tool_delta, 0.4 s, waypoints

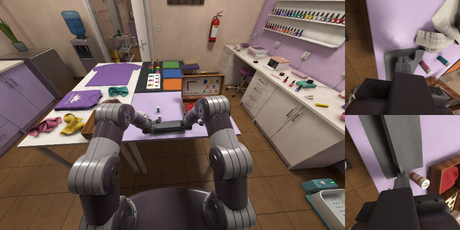R 92 682 555, -9 90 42, -6 -43 90, 2. L -155 682 528, 15 89 43, -7 -42 90, 2. Base. Camera 1520, 0 71 71, 100 0 0

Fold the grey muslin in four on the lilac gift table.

R498492503500500500498 L501492503500500500499 B500500500
